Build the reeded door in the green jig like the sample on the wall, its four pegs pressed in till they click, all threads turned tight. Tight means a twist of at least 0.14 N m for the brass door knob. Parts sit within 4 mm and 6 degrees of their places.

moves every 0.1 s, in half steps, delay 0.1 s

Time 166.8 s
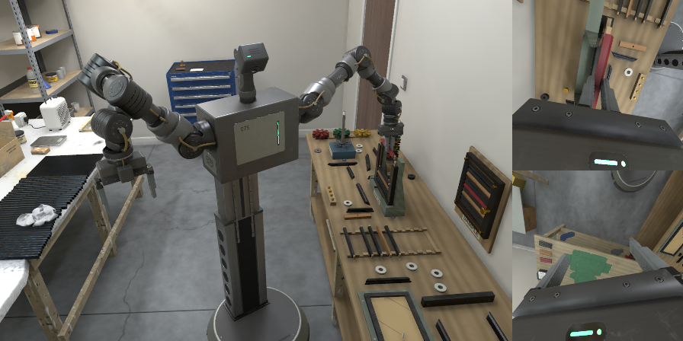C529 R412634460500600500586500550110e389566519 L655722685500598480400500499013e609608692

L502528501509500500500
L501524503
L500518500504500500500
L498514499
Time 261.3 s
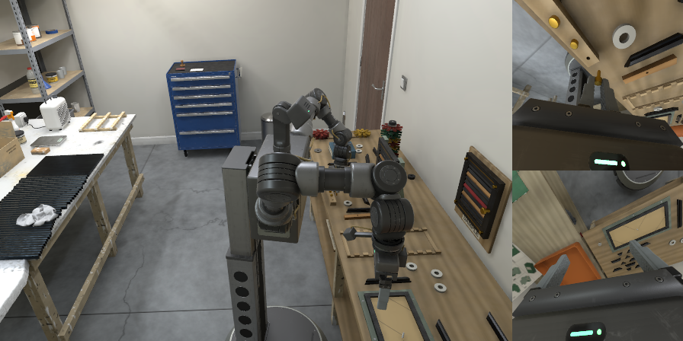C529 R568677421500600500522500598110e509609443 L593775682491593465571481432013e564659720

L528446476488490467500
L530448477489492465500
L533446476487492464500
L535446476489492465500
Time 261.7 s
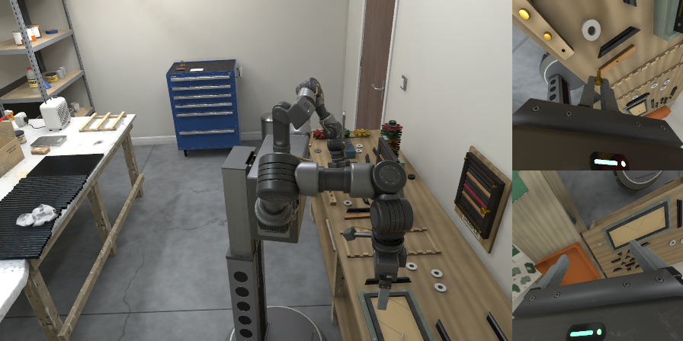C529 R568677421500600500522500598110e509609443 L600763677517589457567457439013e556647718

L535448476490492463500
L536450474490492463500
L538448475492490464500
L540448476492490464500
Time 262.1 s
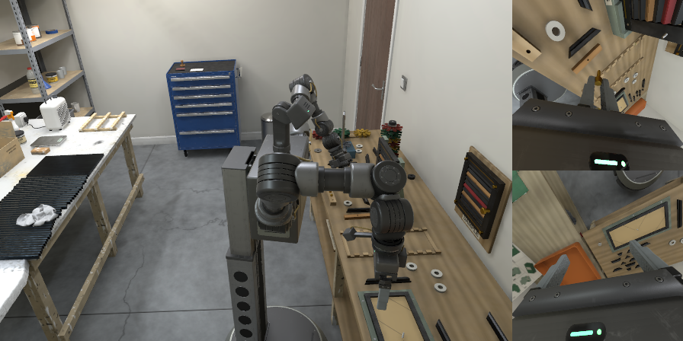C529 R568677421500600500522500598110e509609443 L607753672540579454557439446013e550644718

L539450477492492464500
L542452477492492464500
L543454478492490464500
L545454478492490464500
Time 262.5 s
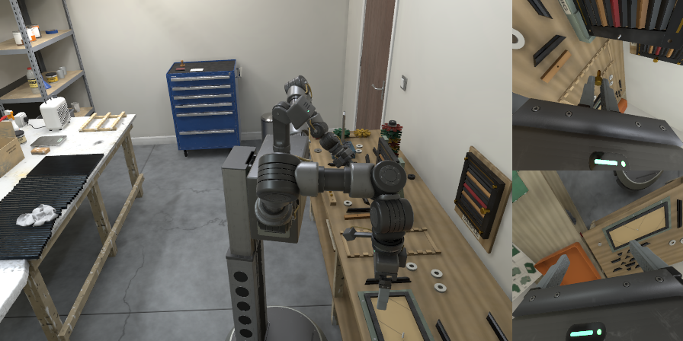C529 R568677421500600500522500598110e509609443 L616742667563562453542422453013e544646720

L547456479493490465500
L550460481493488465500
L554462483494488463500
L555464486494488463500e534566513
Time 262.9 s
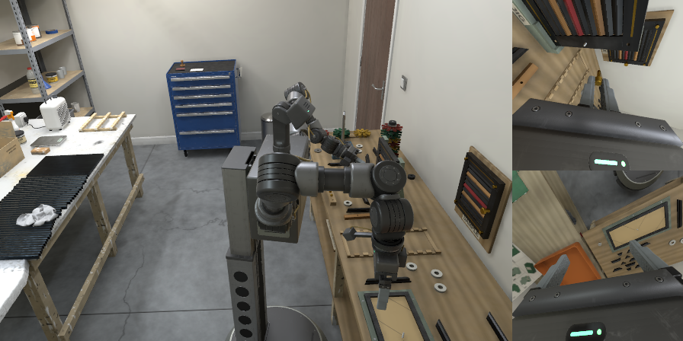C529 R568677421500600500522500598110e509609443 L628732662582537457520410461013e545659724

L556470488495488466500
L557480494495490470500
L556486497496492478500
L550496499498494487500
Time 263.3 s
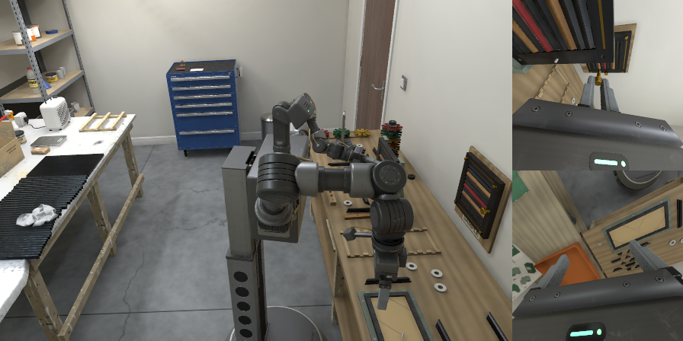C529 R568677421500600500522500598110e509609443 L641727660591516462502406465013e552674725

L541502499498498495500
L521502499
L504500500
hold
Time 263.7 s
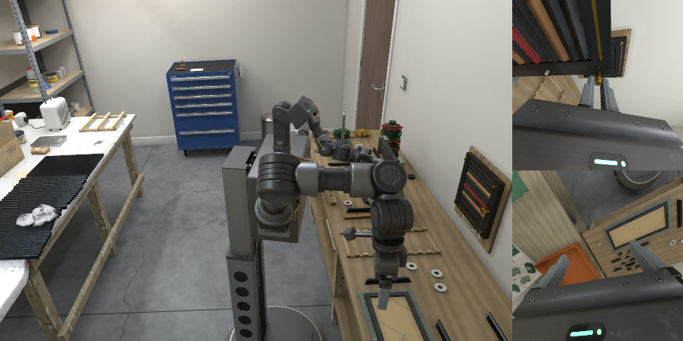C529 R568677421500600500522500598110e509609443 L646727660592514463500406466013e555678725

hold
hold
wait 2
L504500502500498500500
L510502503
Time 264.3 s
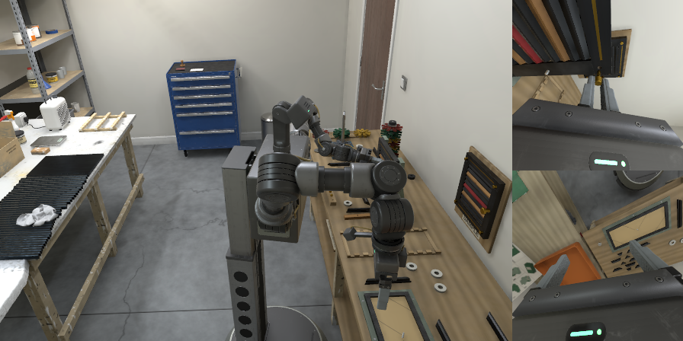C529 R568677421500600500522500598110e509609443 L646727660592514463501406465013e555678725

L512502499
L510500498
L512500499
L513498500
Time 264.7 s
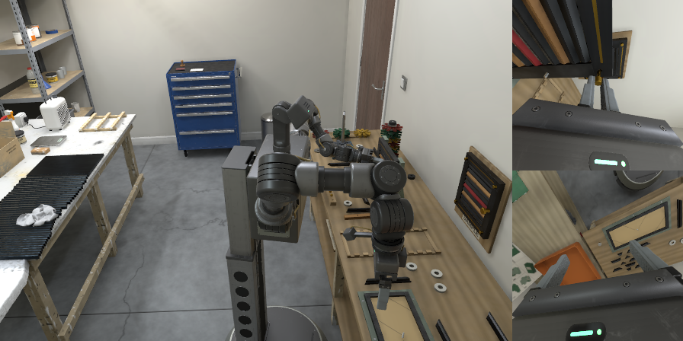C529 R568677421500600500522500598110e509609443 L648727660592514464501406466013e556679725

hold
hold
hold
L506500501
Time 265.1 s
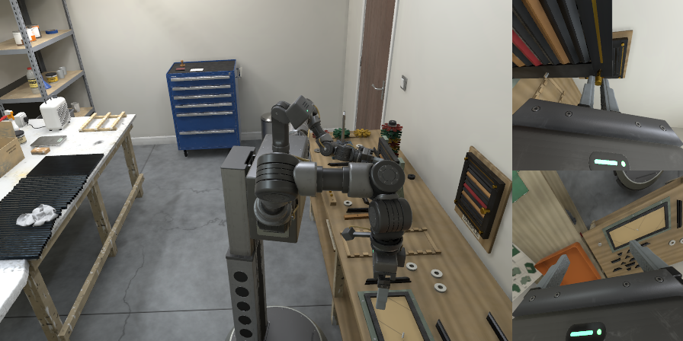C529 R568677421500600500522500598110e509609443 L648727660592515463501406465013e555679725

L500500500
L496500500
L494498499501498498500
hold
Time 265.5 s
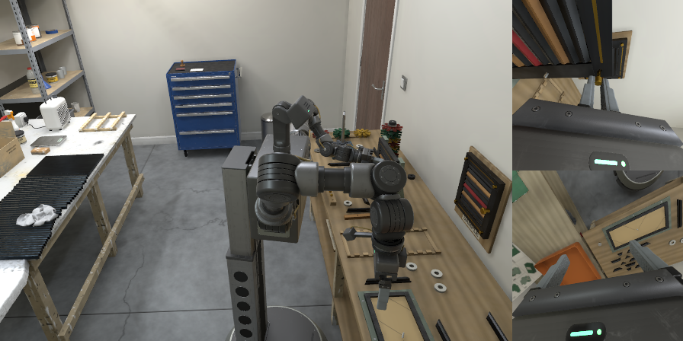C529 R568677421500600500522500598110e509609443 L648727660592514464501406465013e556679725

hold
hold
L500502500
hold
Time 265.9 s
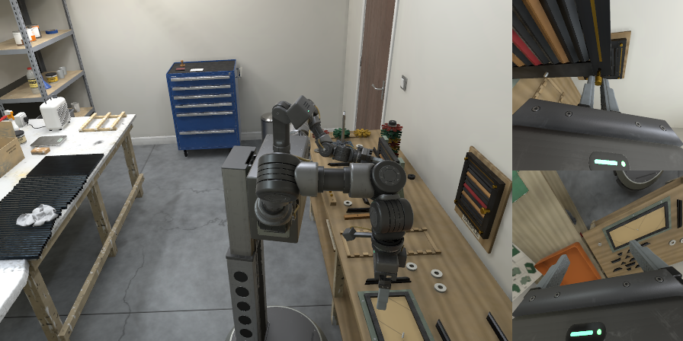C529 R568677421500600500522500598110e509609443 L647727660593514465500406465013e556679725

hold
L504498500
L509498500498500499500
L513500500
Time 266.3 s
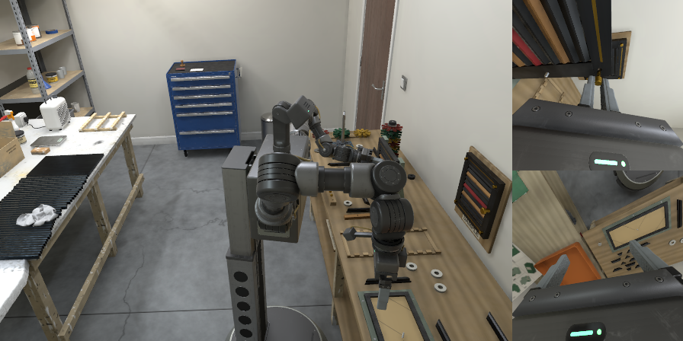C529 R568677421500600500522500598110e509609443 L648727660593514465500406465013e556679725

L513500500
L509500500499500502500
hold
hold
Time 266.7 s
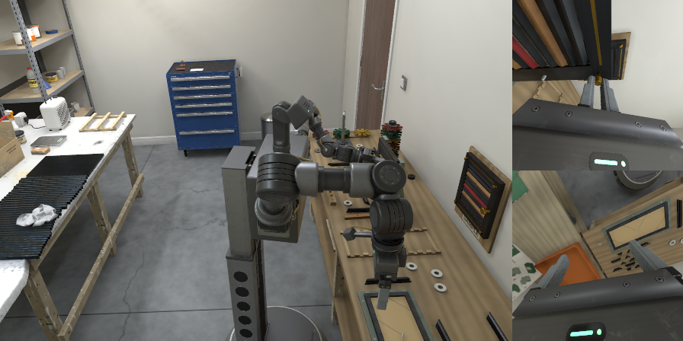C529 R568677421500600500522500598110e509609443 L650727660592513464500406466012e556680725

L508500502
L513500500
L515500501
L518500500
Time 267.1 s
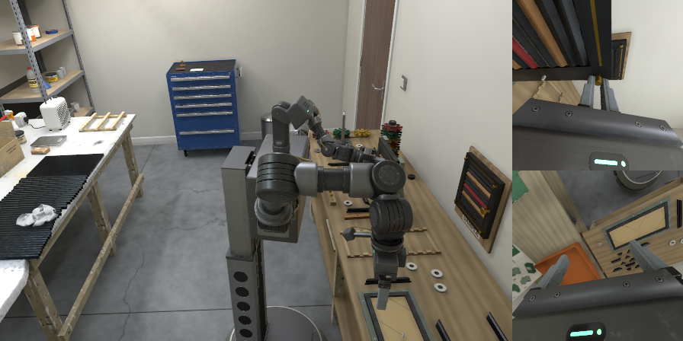C529 R568677421500600500522500598110e509609443 L650727660592513464501406466012e556680725

L511502501
L503502499500500500510
L502500501500500500505
hold
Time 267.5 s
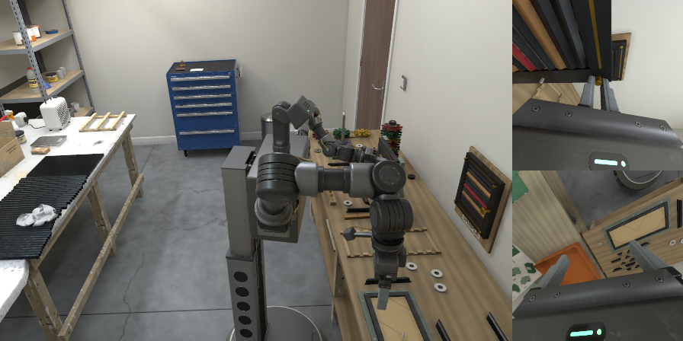C529 R568677421500600500522500598110e509609443 L652727661592513464500406466012e557680724

hold
hold
L498500499
hold
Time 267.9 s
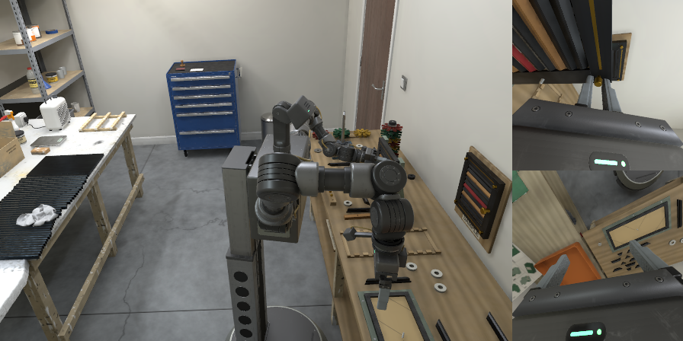C529 R568677421500600500522500598110e509609443 L652727661592513464500406466017e557680724

L491500500
L482500500
L479500501
L482500500
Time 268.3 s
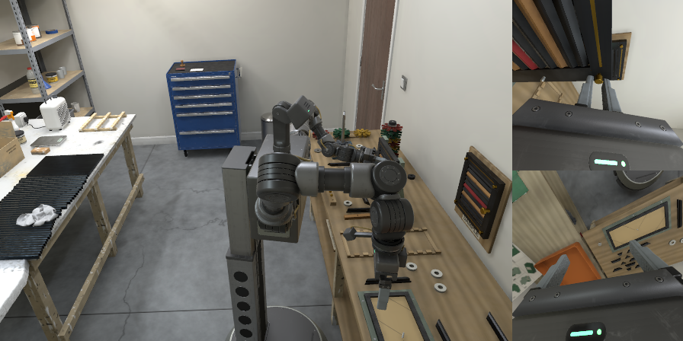C529 R568677421500600500522500598110e509609443 L650727660592513464500406466017e556680725

L489500499
hold
hold
L500500500500500500483
hold
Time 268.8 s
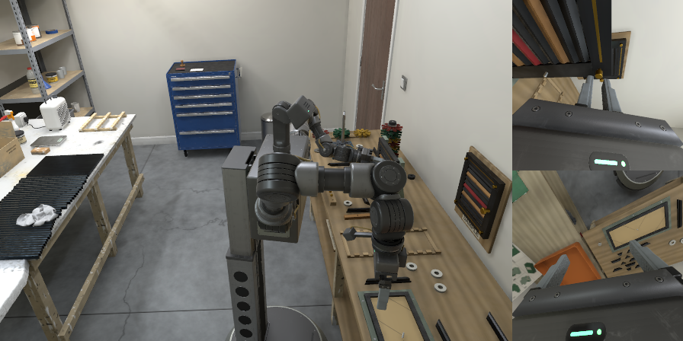C529 R568677421500600500522500598110e509609443 L648727661592513464500406466017e556679725

hold
hold
L503500499
L509500500
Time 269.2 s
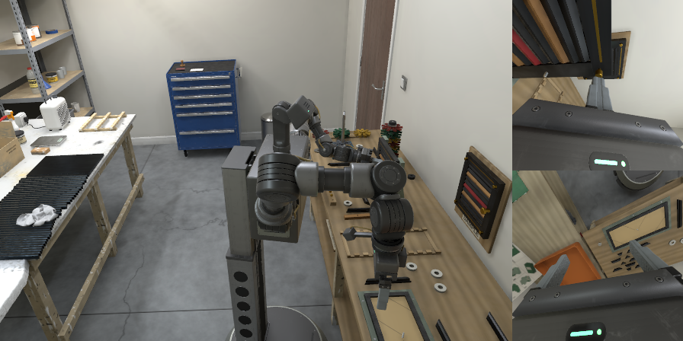C529 R568677421500600500522500598110e509609443 L647727660592513464500406466000e556679725

L513500500
L514500498
L517500498
L522500498
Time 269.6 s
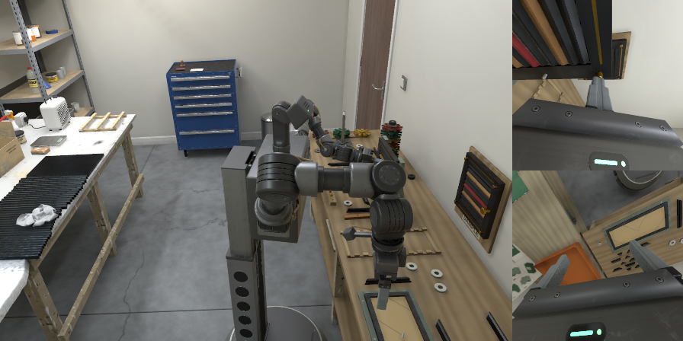C529 R567677421500600500522500598110e509609443 L649727661592513464500406466000e556680725

L527502496
L532502494
R508502497 L535502493
R508504497 L531502493
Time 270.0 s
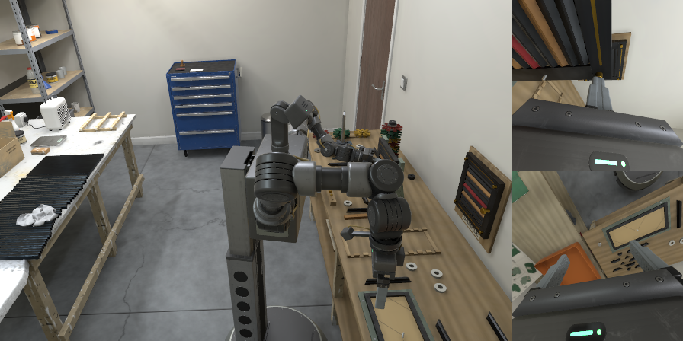C529 R567677421501600500521500598110e509609443 L650727661593513465501406466000e557681724

hold
hold
hold
L505500494
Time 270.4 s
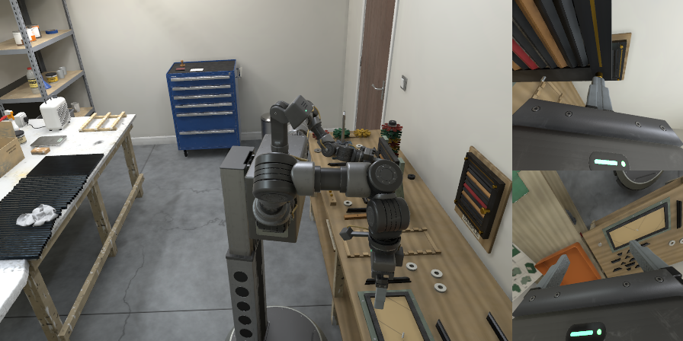C529 R566677421501600500522500598110e508609443 L650727661593513465501406466000e557681724

L482498495
R508502497 L457498500498502504500
L437496508495500506510
R495496504 L431498516488498514507
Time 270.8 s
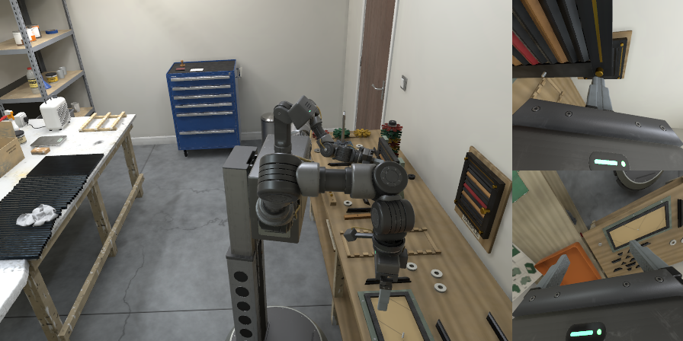C529 R569678420500600500522500598110e508609443 L647727660592514464502406467000e556678725

L439508518481498524509
L448516518478500529500
R504502497 L452522518478498529504
L451522520478496529500e474454493
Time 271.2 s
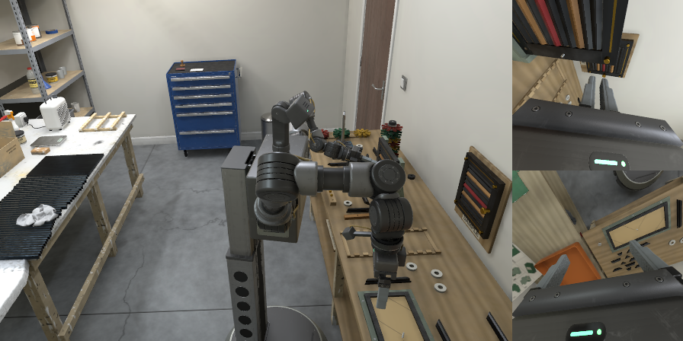C529 R568677421500600500522500598110e509609443 L633728664590524463517404479010e549666725

R496500498 L450522521478496529509
L451526524479496527500
L455530526481494528505
L458534528480492530500
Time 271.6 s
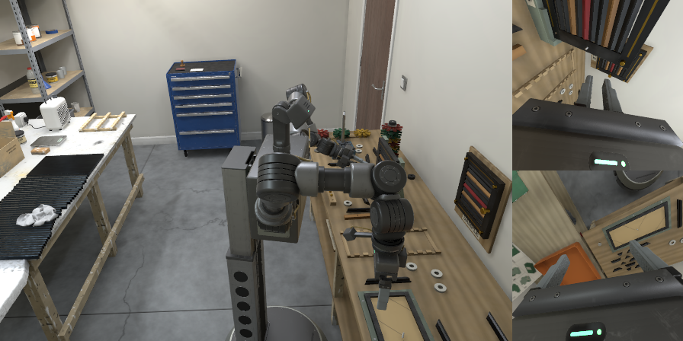C529 R568677421500600500522500598110e509609443 L622734668584537461538408496019e545656723

L461534527481492528504
L460538529482490529500
L460538529482488529500
L463540528482488531500
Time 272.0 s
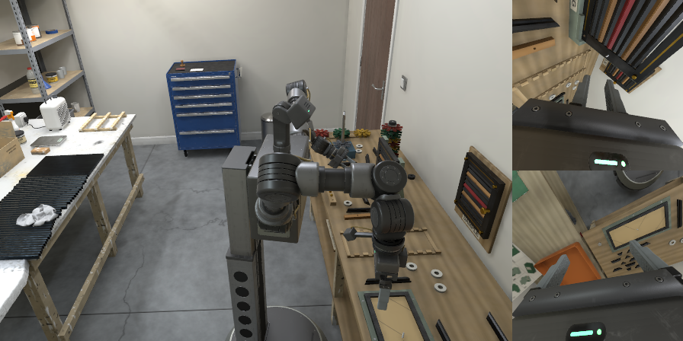C529 R568677421500600500522500598110e509609443 L612742676577550460559421514028e544649721

L466542527482488529500
L470544527485488528500
R500500500 L470546527484486530500
L471548525486484531500
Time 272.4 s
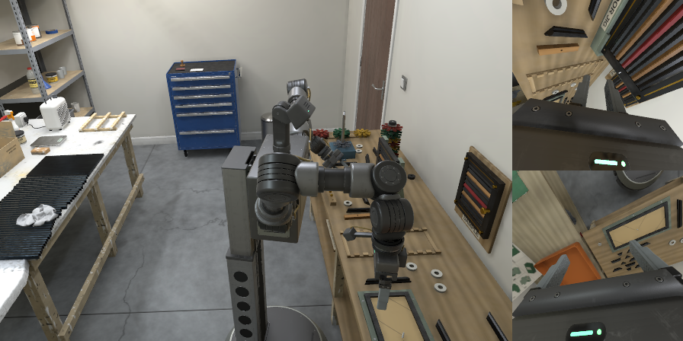C529 R568677421500600500522500598110e509609443 L605752682568561460573439530028e545649721

L471548525487484529500
L471548525487484529500
L474550525489484530500
L476552524489482530500
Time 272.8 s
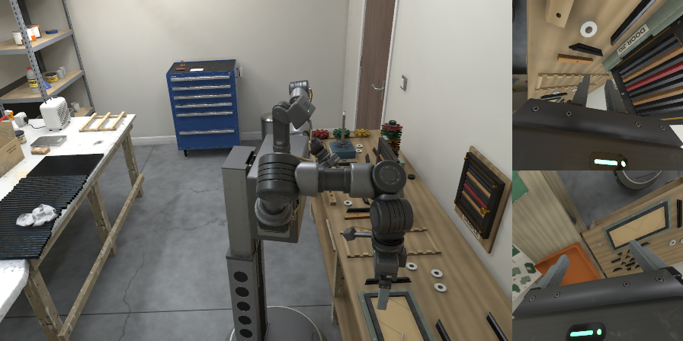C529 R568677421500600500522500598110e509609443 L598762687558572461580460545028e548651721

L477552522490482528500
L477552522492480528500
L478552520491480529500
L479550518492480528500
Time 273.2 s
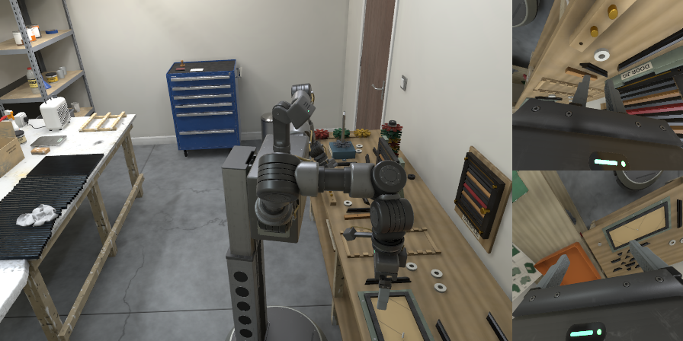C529 R568677421500600500522500598110e509609443 L593774692547580463579482559028e551657723

L480548517493480526500
L486540513496484521500
L491526509497490514500
L495512504
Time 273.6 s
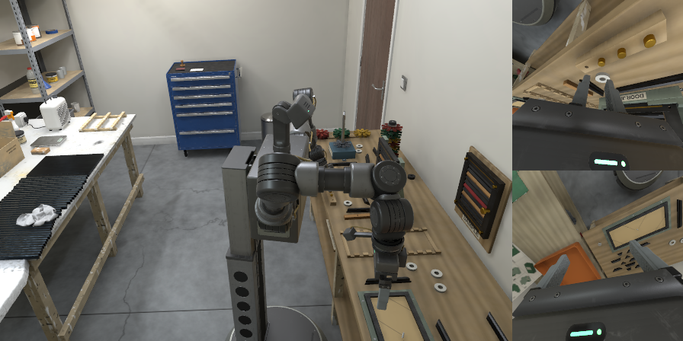C529 R568677421500600500522500598110e509609443 L590784696537586464572498570028e552662723

L498504499501498503500
hold
hold
hold
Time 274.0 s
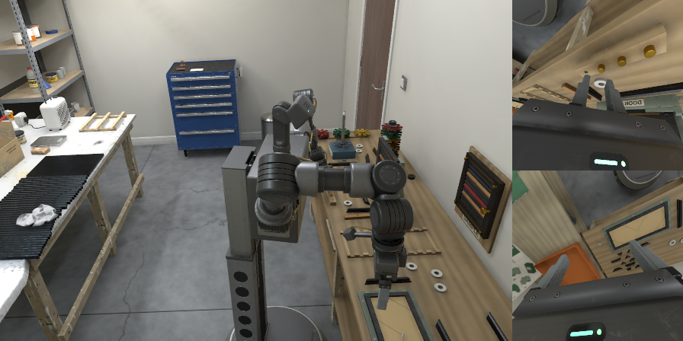C529 R568677421500600500522500598110e509609443 L589785696536587465571500571028e553662723

L500514504500502500500
L498528508
L499534506
L501530503
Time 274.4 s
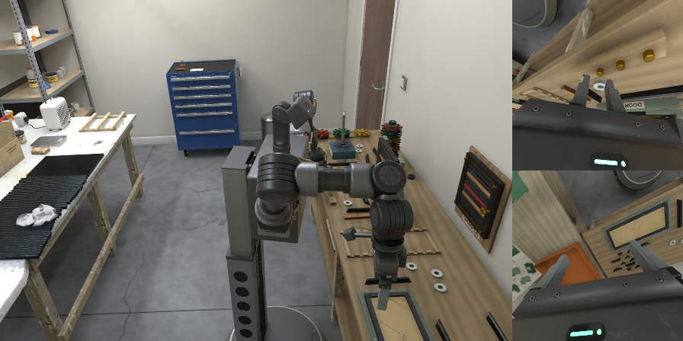C529 R568677421500600500522500598110e509609443 L589789697535587464571500570028e553667724

L500518500
hold
L500500500500500500472
hold
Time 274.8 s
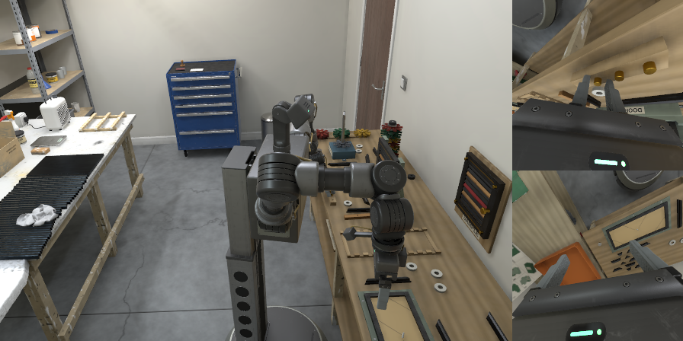C529 R568677421500600500522500598110e509609443 L589792697535586464571500570028e554669724

hold
hold
hold
hold
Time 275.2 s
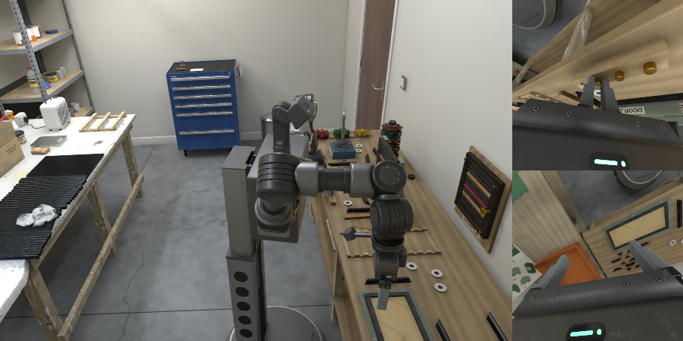C529 R568677421500600500522500598110e509609443 L589792697535586464571500570013e554669724

L500498500
L500482500
L500464500
L499460497
L499464497
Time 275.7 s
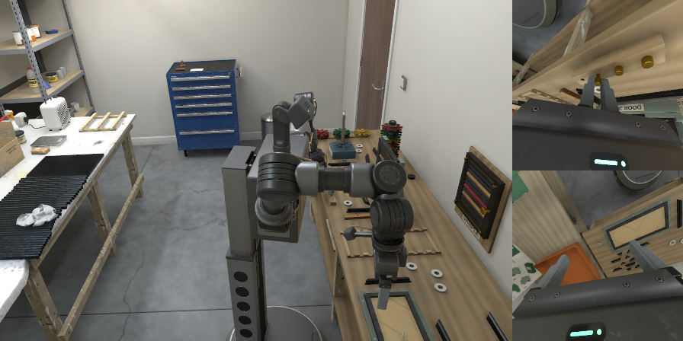C529 R568677421500600500522500598110e509609443 L589788697535586464571500570013e553665724

L500478500
hold
hold
hold
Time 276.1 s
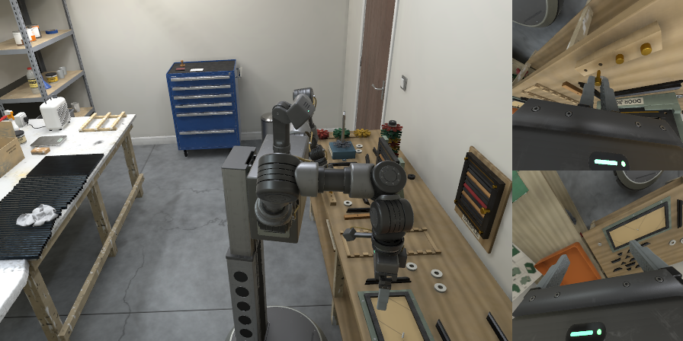C529 R568677421500600500522500598110e509609443 L589783697535586464571500570013e552661723

hold
L504496493505506496500
L509492487508514489500
L514490482513518484500
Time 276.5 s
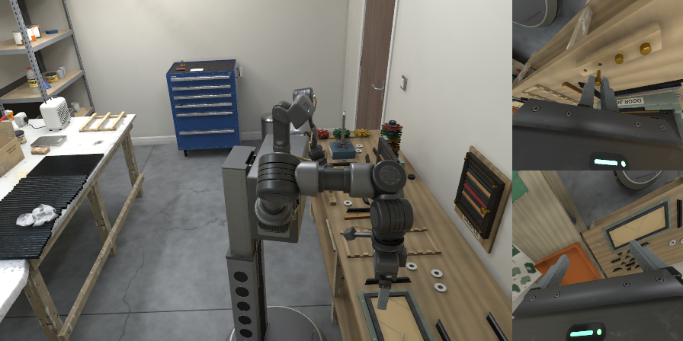C529 R568677421500600500522500598110e509609443 L590783696536586465574496568013e552660723

L516490479515522481500
L517488477516526479500
L519488476517526480500
L519490476519524481500
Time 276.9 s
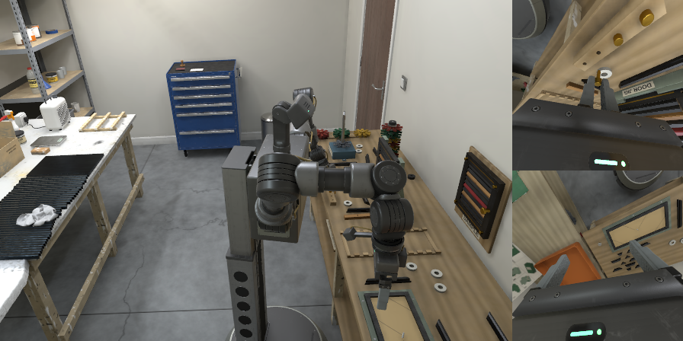C529 R568677421500600500522500598110e509609443 L593781692542585467582481554013e552660723

L519490476520524479500
L521490477520524479500
L521492477519524481500
L521494477521524482500
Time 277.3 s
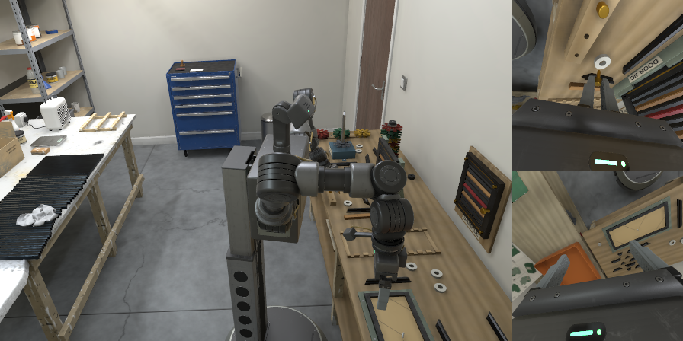C529 R568677421500600500522500598110e509609443 L597778687549582471585461534013e552662723

L521494477523524483500
L521494477523524483500
L521494477523524483500
L523496478523522483500
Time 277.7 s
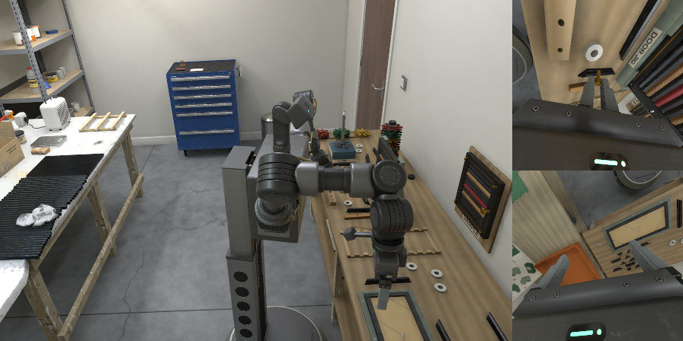C529 R568677421500600500522500598110e509609443 L602777682555580475583445510013e553665724

L525498479523522483500
L525498479524522483500
L525498479524522483500
L524498481524522483500
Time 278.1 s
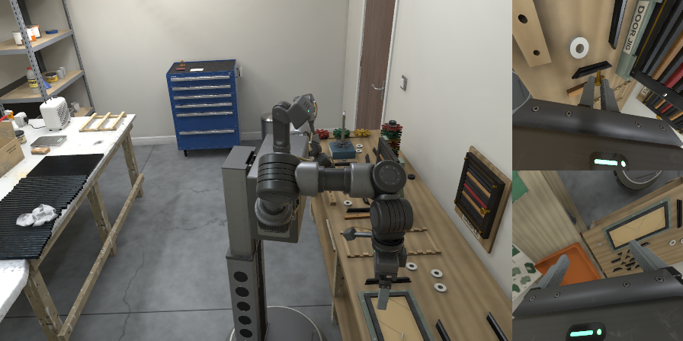C529 R568677421500600500522500598110e509609443 L608777676562576479574435482013e554672725

L524498481526522484500
L524500481526520484500
L525500482526520484500
L527502483528520485500
